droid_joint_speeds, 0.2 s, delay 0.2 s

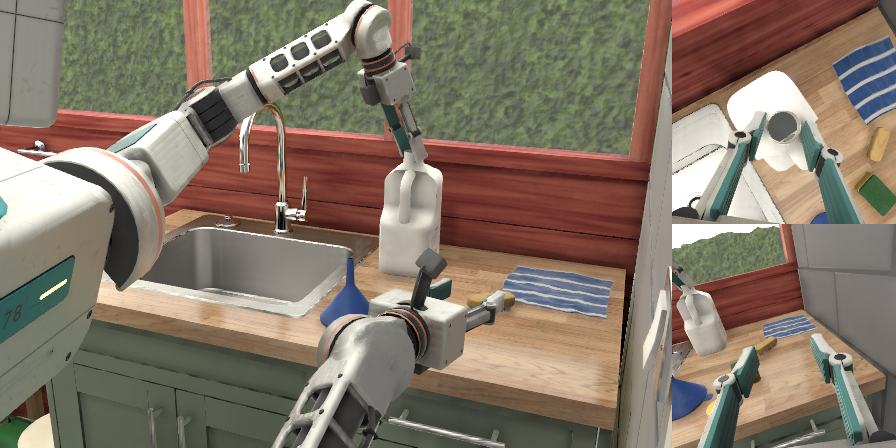R joints 84 -1 -69 87 -148 30 15, 632 305 167, 36 93 -11, 93 -36 0, 62. L joints 22 101 22 71 -136 117 -20, 494 827 250, 33 27 -91, 63 -78 0, 44. Torso joints 158. Camera 644 -565 543, -20 93 -31, 98 22 1

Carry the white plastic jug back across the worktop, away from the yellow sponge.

[0.00, -0.01, 0.00, -0.02, 0.01, -0.01, 0.00, 0.57, 0.10, 0.27, -0.05, -0.08, 0.10, 0.22, -0.15, 0.47, 0.000]
